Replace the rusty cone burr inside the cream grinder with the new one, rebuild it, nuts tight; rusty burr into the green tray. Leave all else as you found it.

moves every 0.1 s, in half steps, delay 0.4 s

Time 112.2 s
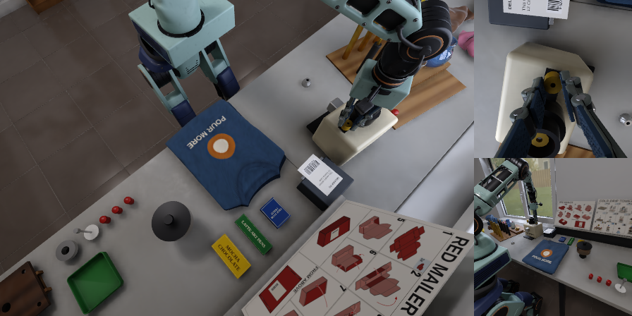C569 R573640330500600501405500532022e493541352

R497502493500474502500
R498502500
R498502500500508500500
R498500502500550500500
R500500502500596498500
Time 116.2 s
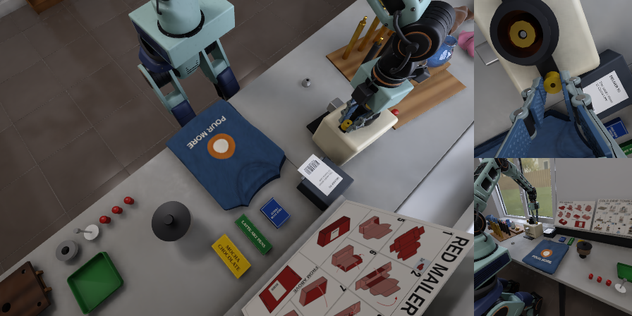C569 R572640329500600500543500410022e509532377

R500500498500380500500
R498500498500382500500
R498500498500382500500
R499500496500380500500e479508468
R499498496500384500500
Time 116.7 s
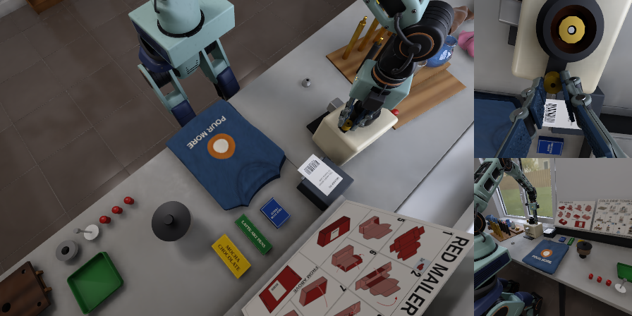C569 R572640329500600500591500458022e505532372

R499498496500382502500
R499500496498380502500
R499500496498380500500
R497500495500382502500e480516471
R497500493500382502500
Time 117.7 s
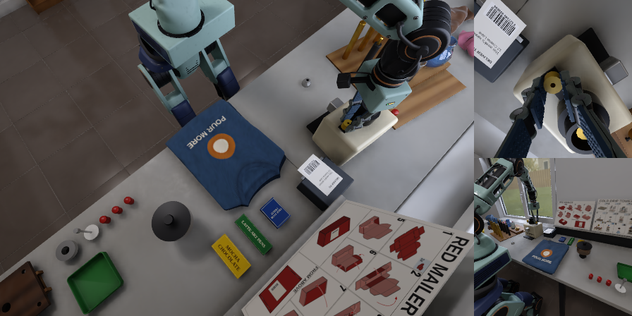C569 R573640330500600501467499594022e496537358

R497500491500384502500
R497500491500382502500
R497500491498392502510
R497500491498432502500
R496500497500476502500
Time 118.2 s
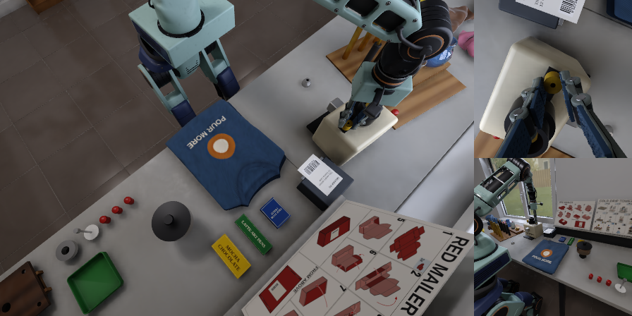C569 R573640330500600501401500510022e492542351

hold
R498502502500508500500
R498502500500550500500e501496504
R500500500500594500500
R502500500500616498500
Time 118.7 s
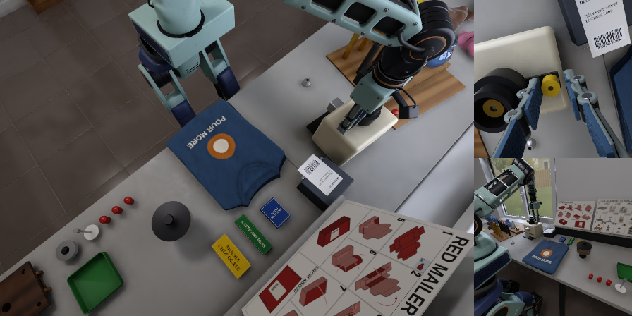C569 R573640329500600500421500439032e490545347

R502498502500620498500
R500500502500620498500
R502500500500618500500
R500500502500620500500
R500498500500618500500e511484522
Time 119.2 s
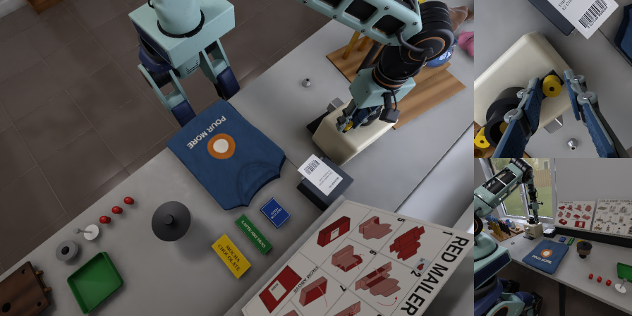C569 R572640329500600500400500493032e491543350

R500498500500616500500
R502500500500616500500
R502500502498618498500
R500500502498618498500
R498500500500616500500
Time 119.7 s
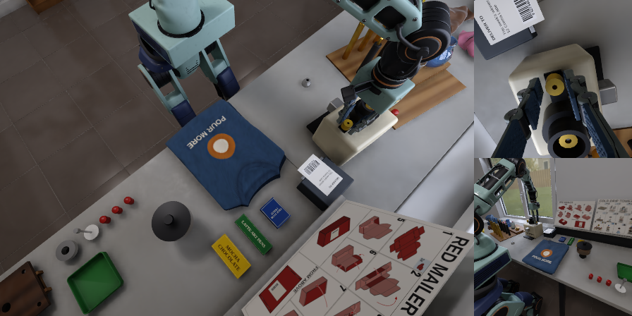C569 R572640329500600501451499587032e495537357

R500500500502620500500
R502500502500618498500e513494520
R500500500500618498500
R500500500500616500500
R502498500500618500500
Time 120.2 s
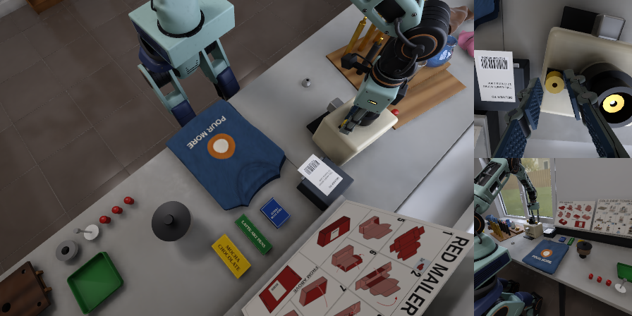C569 R572640329500600500557500582032e500534364

R502500502500620500500
R500500500500620500500
R500500500500618500500
R500500502500608500500
R500500502500570500500
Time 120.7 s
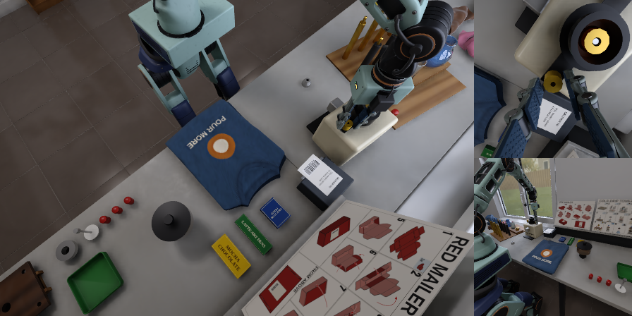C569 R572640329500600500600500497032e504532371

R500502500498524500500
hold
hold
R500498500500498500478
hold
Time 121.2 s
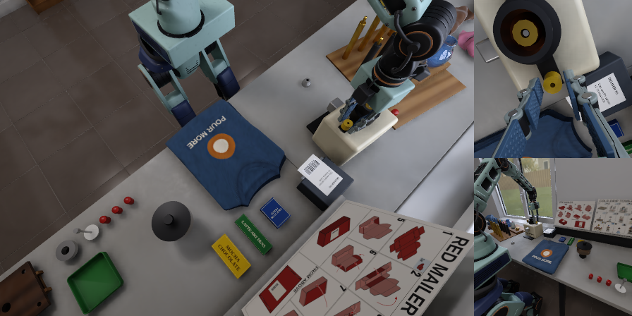C569 R572640329500600500544500410032e509532377

R500500500
hold
hold
hold
R500500498500492500500
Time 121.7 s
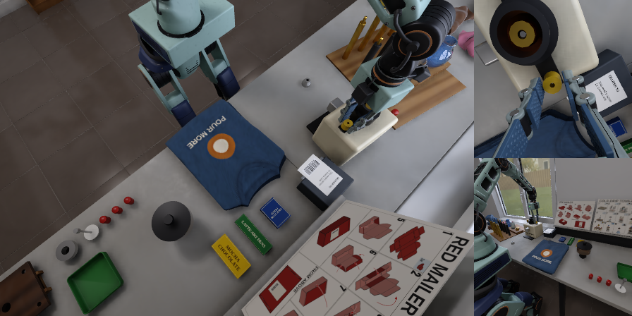C569 R572640329500600499543499410025e509532378

R500500498500454500500
R500500498500414500500
R500500498500392500500e480500471
R500500498500388500500
R500500498500388502500
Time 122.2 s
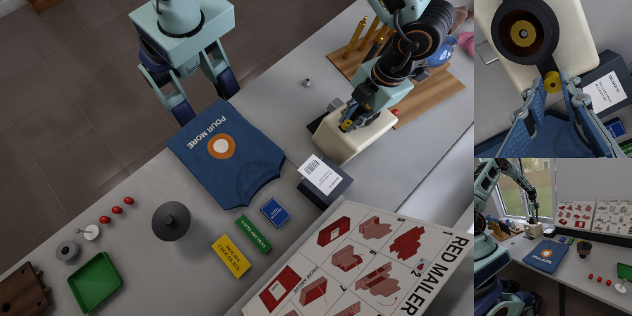C569 R572640329500600499545500411022e509532377

R500498498500390502500
R498498498500392502500
R498498498500390502500
R498498498500390502500e480510471
R499498496500390502500
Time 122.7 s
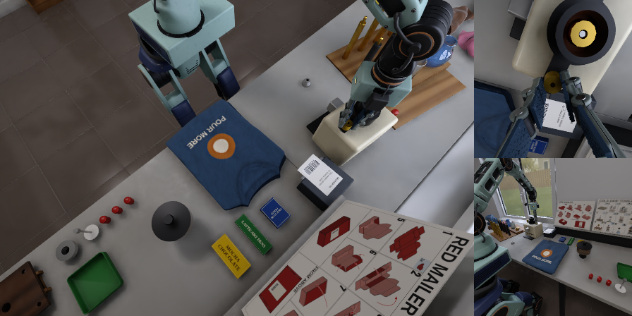C569 R572640329500600500599499485022e504532371

R499498496500390502500
R499498496498390502500
R497498495498390502500
R497498495500390502500
R497498493500388502500
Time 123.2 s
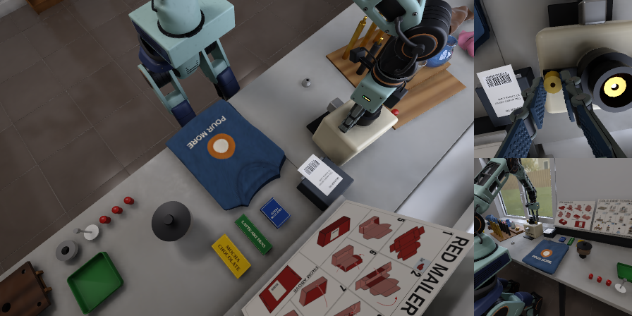C569 R573640330501600500571499570022e499534364

R497498493498388502500e484514473
R497498493498390502500
R497498493498390502500
R497498493498390502500
R495496491500388502500
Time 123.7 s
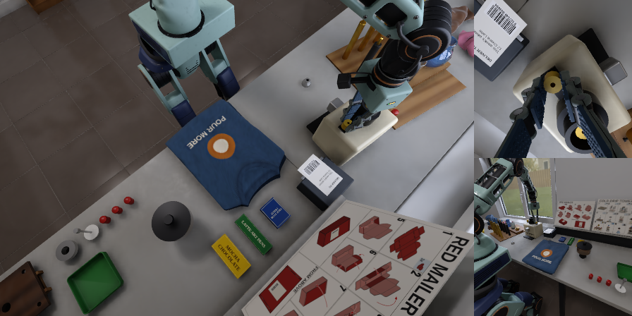C569 R573640330500600501465499594022e496537358

R495496491500392502500
R495496491498390502500e486522476
R497494491498390502500
R497492491498396502500
R497498491498438502500
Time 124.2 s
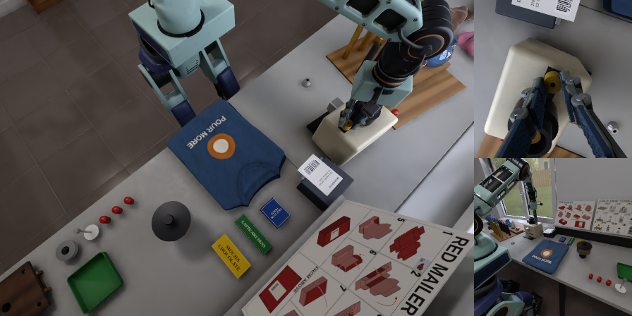C569 R573640330500600501401500517022e492541352

R497500491498476500500
hold
hold
R497488493
R494480497
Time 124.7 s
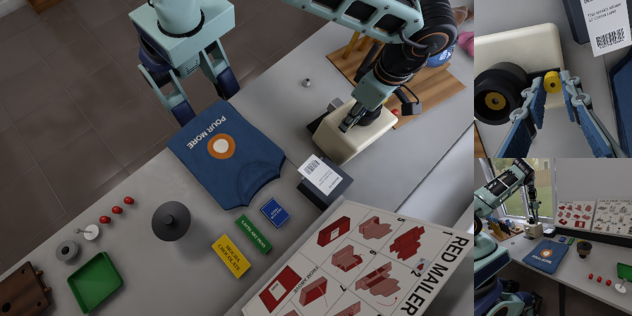C569 R573639330500600501424500436022e490546347

R485484518
R479502547
R481522548
R487536532
R494534515
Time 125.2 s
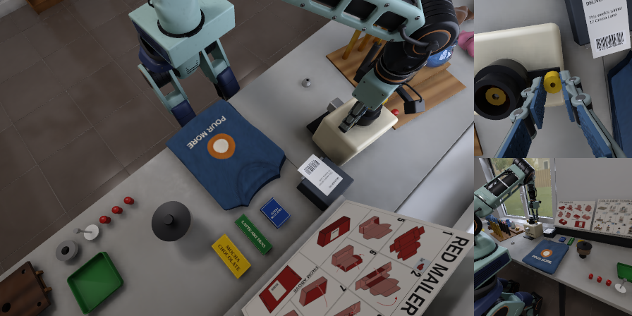C569 R572637329500600500426500432022e488544347

R499524506
R500514500
R500510500
hold
R500504500
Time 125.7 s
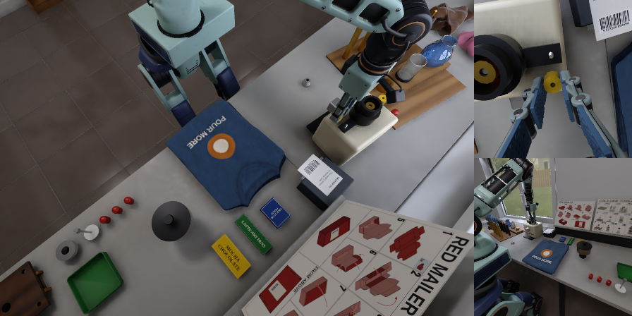C569 R568642338500600500426500433022e486541348

hold
hold
R500500500
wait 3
R500500500500500500510
hold
hold
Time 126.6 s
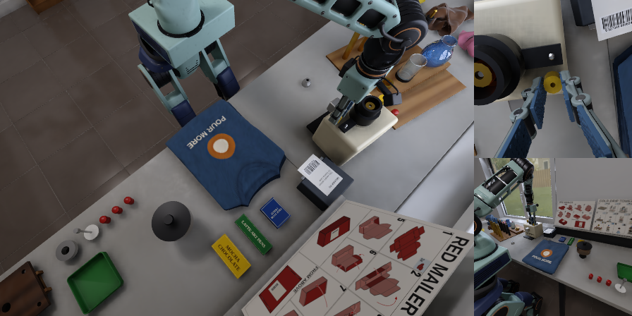C569 R568644338500600500426500433022e486542348

hold
R500494500
R500474500
R500460500500516500500
R500462502500558500500
R502468502500592498500
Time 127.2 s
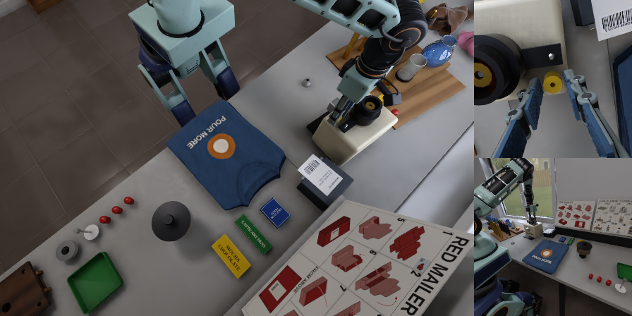C569 R568644338500600500426500433032e486542348

R506466503500606498500
R506466503500604500500
R508468503500604500500
R512470504500606498500e514480528
R516472504500606498500e516486525
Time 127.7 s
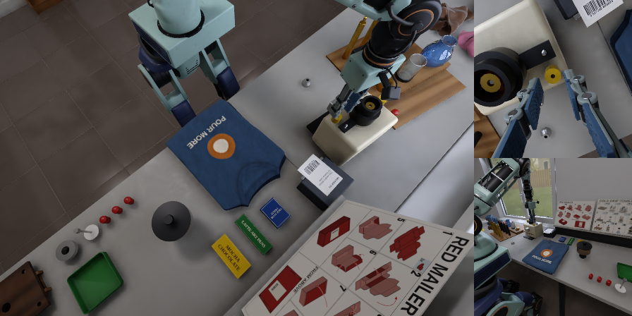C569 R568636338500600500406500466032e486536352

R519476507500606500500
R523478510500606500500
R525484510500604500500
R527488508500608498500
R531492509500606498500
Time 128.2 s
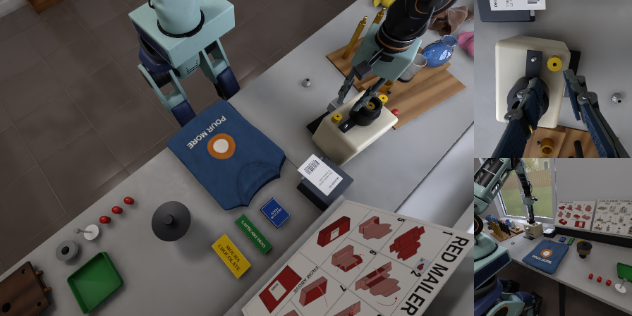C569 R571627339500600500420500561032e490529361

R531496511500604498500
R531500511500604500500
R531502511500608500500
R531504509500606500500
R531504509498606500500
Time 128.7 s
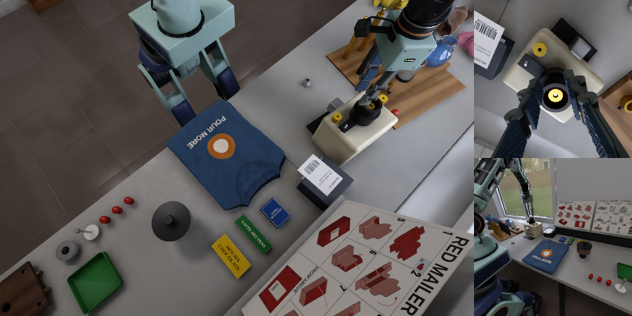C569 R578623342500600500510500600032e498528369

R531506511498608498500e530514519
R531508511500606498500e526516516
R531510509500608498500e530518517
R531508511500604500500
R529510510500608500500
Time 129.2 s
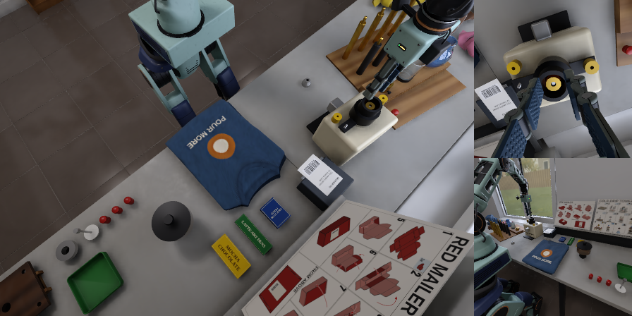C569 R586624344499600500589501546032e508531376

R529510509498606498500
R529512509498604498500
R529510510500604500500
R525510508500590500500
R514506504498548500500
